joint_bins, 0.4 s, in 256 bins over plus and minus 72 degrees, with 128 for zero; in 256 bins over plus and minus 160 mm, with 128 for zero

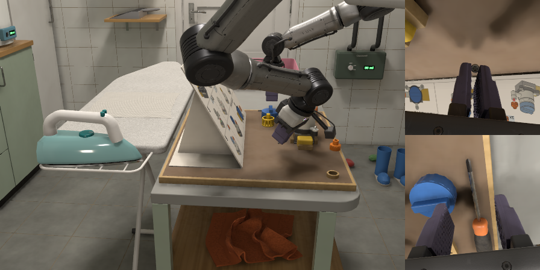R joints 55 28 -85 58 -111 65 -11, 583 -244 83, 0 0 -100, 70 -72 0, 50. L joints 47 11 -112 99 15 -87 -61, 335 -7 71, 47 8 -88, -19 98 -1, 8. Torso joints 600. Base. Camera -378 854 523, 72 -59 -38, -64 -77 -1

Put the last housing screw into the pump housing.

128 128 128 128 128 128 128 136 123 128 159 115 169 135 133 1 128 128 128 128
